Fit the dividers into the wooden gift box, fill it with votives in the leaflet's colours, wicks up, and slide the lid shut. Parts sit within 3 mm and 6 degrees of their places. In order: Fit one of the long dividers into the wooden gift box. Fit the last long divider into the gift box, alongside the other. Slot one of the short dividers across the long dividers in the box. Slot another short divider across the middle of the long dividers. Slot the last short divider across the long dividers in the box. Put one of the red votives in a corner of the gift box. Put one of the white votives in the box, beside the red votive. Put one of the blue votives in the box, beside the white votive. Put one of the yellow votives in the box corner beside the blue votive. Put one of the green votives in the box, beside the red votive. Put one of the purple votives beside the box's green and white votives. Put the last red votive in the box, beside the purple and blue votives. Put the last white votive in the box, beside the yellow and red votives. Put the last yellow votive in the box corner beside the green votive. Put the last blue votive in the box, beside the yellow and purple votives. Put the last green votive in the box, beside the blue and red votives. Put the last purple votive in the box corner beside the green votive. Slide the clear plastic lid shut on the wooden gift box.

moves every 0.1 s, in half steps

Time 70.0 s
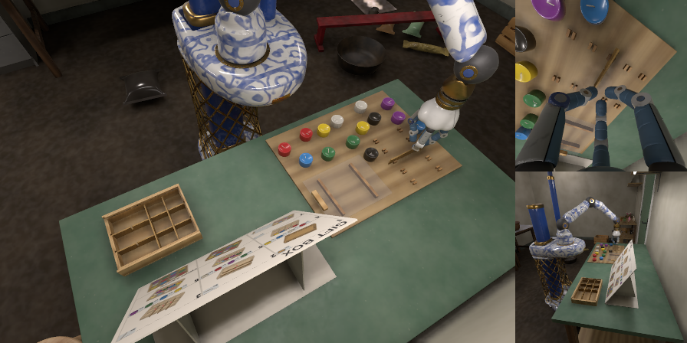C558 R611664372500600500544500410014t500485647i513508646m487508647e560555416

R500536506500498500500
R501544504
R500542500m499501500
R500532500
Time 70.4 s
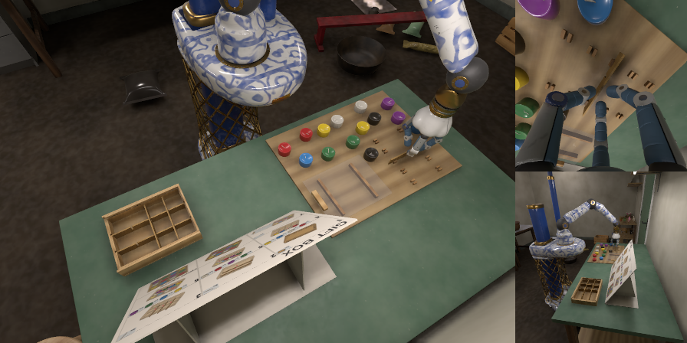C558 R611673372500600500545500411019t500482647i516509646m484509647e563559415

R500520500
hold
R500502500
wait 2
Rt500506500i496498500m504498500
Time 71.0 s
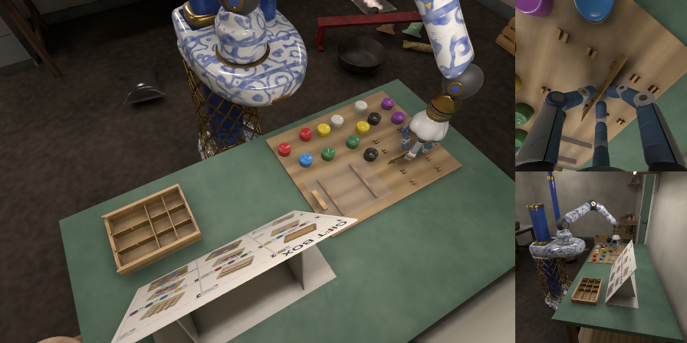C558 R611676372500600500545500411020t500482647i516509646m485509647e563561414

hold
Rm504497500
Rt500506500i496498500m505497500
Rt500505500i496498500m505497500
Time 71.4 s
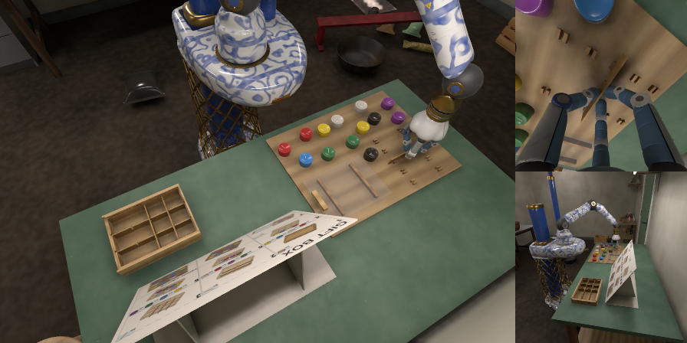C558 R611676372500600500545500411009t500489647i512507646m489506647e563561414

Ri496498500m505497500
Rt500500499i495497500m500500499
Ri495497500
Ri495496499
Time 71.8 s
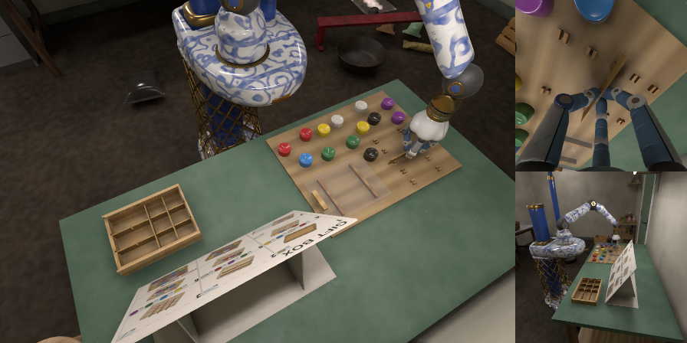C558 R611676372500600500545500411005t500489647i508506648m490506647e563561414

Rt500507497i494496496m507495497
Rt500517491i483489487m519488488
Rt500526484i474484477m528483478
R500492500t500527482i472482474m529482475
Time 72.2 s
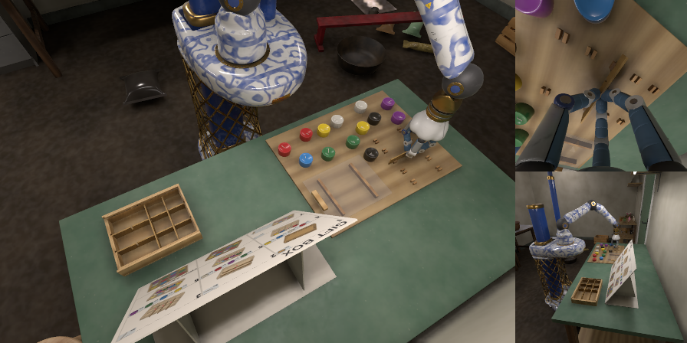C558 R611676372500600500545500411000t500491646i505504646m494504645e563561414

R500480500m527483476
R493466498500496500500i473482475m528483475
R479456493500492500500t500525483i472482474
R453458486500488500500
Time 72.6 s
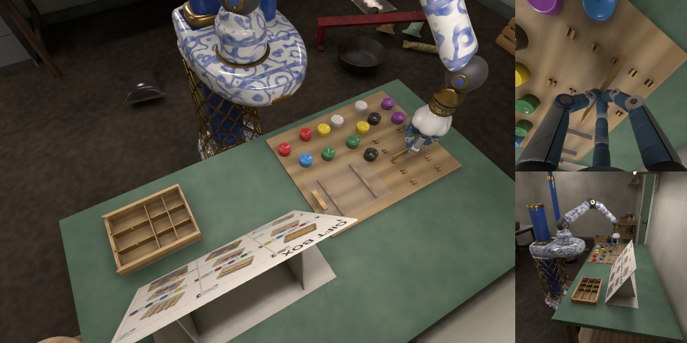C558 R609669372500600500547500412000t500492646i505504646m495505645e561556415

R423468476500484500500
R405478470502480501500
R396484469502480501500
R395490467501480502500e454458475
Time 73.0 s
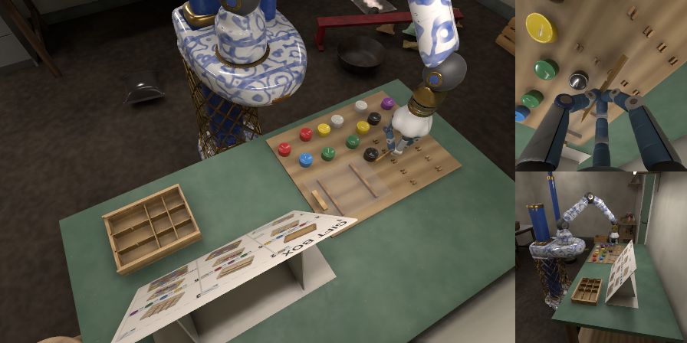C558 R590664366501600500559499419000t500492646i505504646m495505645e550544410

R393492467501480502500e456464477
R396492469501480502500e453468472
R394494469501480502500e448472469
R396496469501480502500
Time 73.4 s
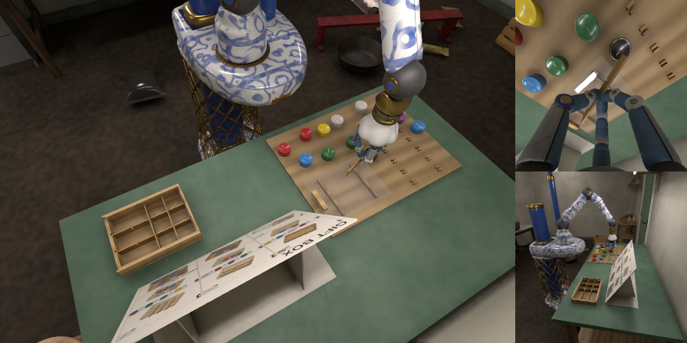C558 R568662358501600500571499429000t500492646i505504646m495505645e540537404

R396496469501480502500
R395496467501480502500
R393496467501480502500
R396496469501480502500
